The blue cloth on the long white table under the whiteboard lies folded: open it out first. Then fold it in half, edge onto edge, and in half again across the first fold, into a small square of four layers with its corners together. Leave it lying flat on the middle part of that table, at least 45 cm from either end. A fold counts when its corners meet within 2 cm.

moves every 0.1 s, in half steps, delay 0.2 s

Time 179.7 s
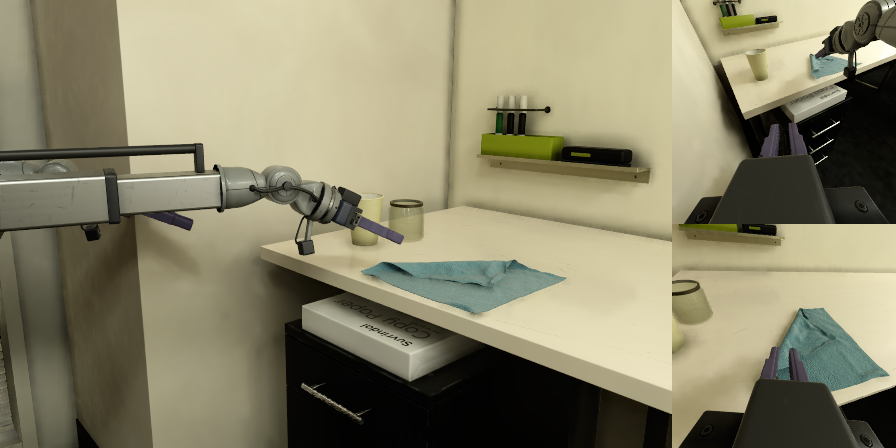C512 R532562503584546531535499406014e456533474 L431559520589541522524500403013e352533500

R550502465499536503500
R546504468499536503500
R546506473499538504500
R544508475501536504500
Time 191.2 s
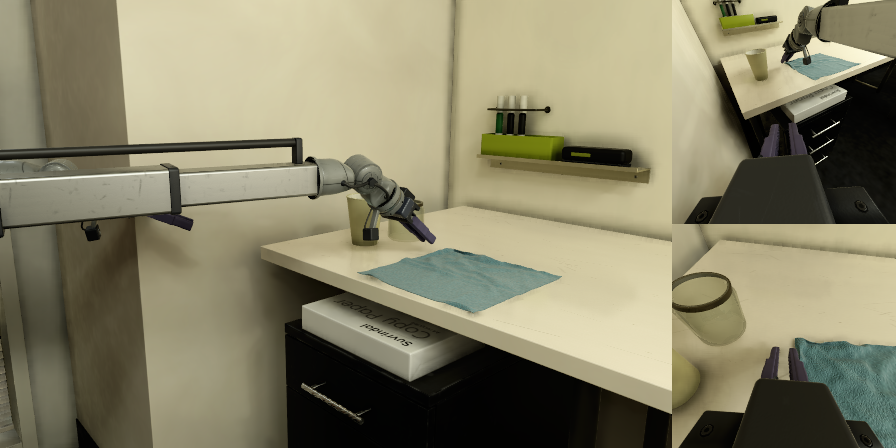C512 R550570546562559552564500423013e489533502 L432559520589541522524500403013e352533500

R498484467504518494500
R497490472503514497500
R498494482501508497500
hold
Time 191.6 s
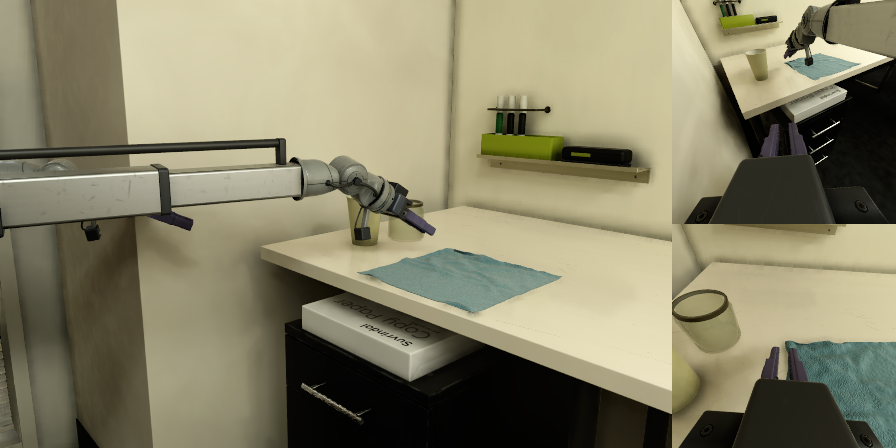C512 R550567540570554547556500417013e484533500 L431559520589541522524500403013e352533500

hold
hold
R498490475503504495517 L498498501499500498517
R498482448504506492500
R499476425506510492500
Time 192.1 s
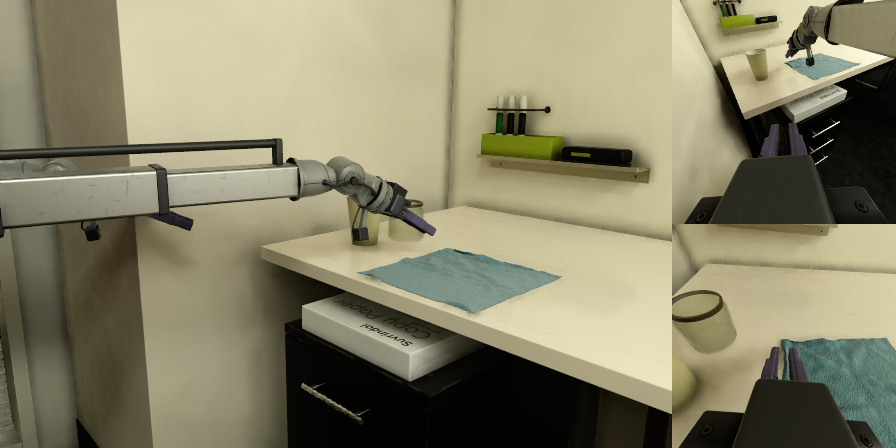C512 R550567539572553546554500416013e483533499 L432559520589541522524500403013e352533500

R499474412506512492500
R498480402504514492500 L500498500
R499488393501516496500 L504500499501502502500
R499492393499520498500 L514504498499502504500
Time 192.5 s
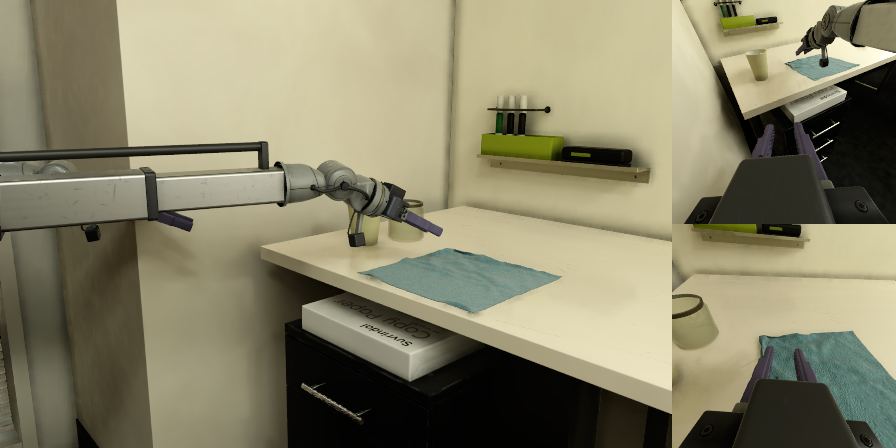C512 R550563522578546542547500412030e479534487 L431559520589540522524500403030e351534501

R500496391500524500500 L526506496497502505500
R499498393501528502500 L546508492497504505500
R502500396501532502500 L564506490499510504500
R503500411499532503500 L583504484499518504500
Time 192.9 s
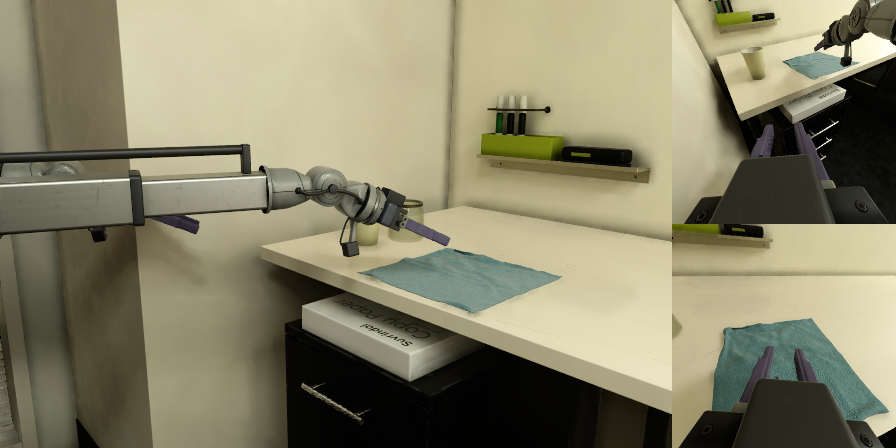C512 R550562499584545530533500406030e474534473 L436560519588542520522500403030e355534501

R503500425499530503500 L596504479499524504500
R502502442499528503500 L601502476499528503500
R501502451499526504500 L603500475501530502500
R500504460499524504500 L599500474501530502500
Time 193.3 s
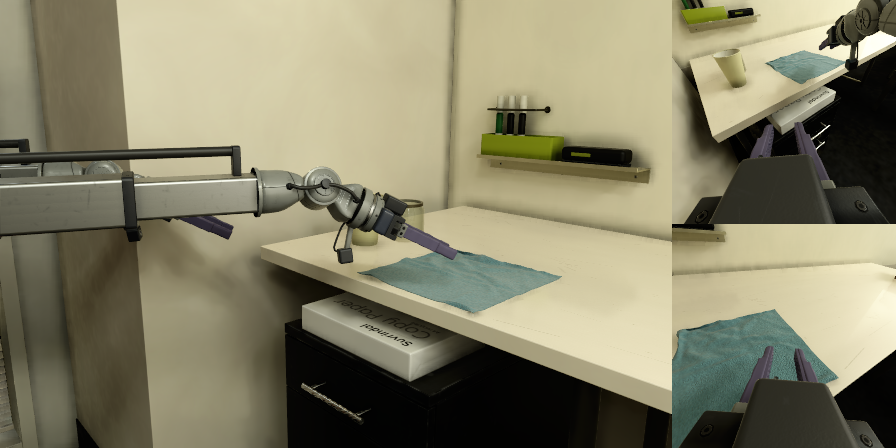C512 R550563479588546508509500400030e471534466 L457562515589545505506500400030e377534506

R498504463499522504500 L598500472501530502500
R495506466499520504500 L600504472499528503500
R491508467501520504500 L600506470499526504500
R490508470502520506500 L595508469501526504500
